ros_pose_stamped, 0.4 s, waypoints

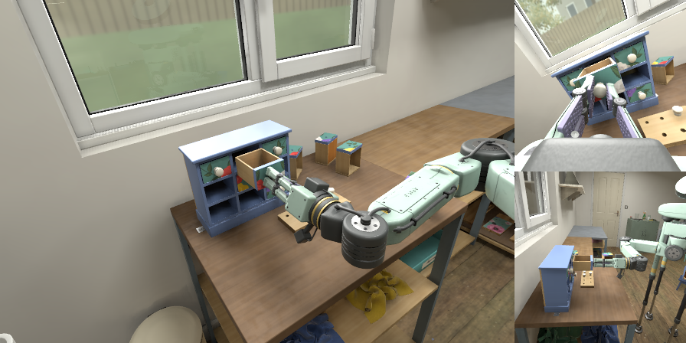R 719 -248 199, 76 -65 1, -60 -69 -40, 19. Base. Camera 562 281 528, 31 -82 -48, -95 -30 -10
pose: {position: {x: 0.7187, y: -0.2478, z: 0.1990}, orientation: {x: 0.596, y: -0.377, z: 0.701, w: 0.106}}
gripper: {position: 0.0187}
base: {forward: 0.0000, left: 0.0000, turn_left: 0.000}

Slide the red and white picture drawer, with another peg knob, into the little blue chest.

pose: {position: {x: 0.7612, y: -0.2858, z: 0.1980}, orientation: {x: 0.591, y: -0.376, z: 0.705, w: 0.110}}
gripper: {position: 0.0002}
base: {forward: 0.0002, left: 0.0001, turn_left: 0.000}
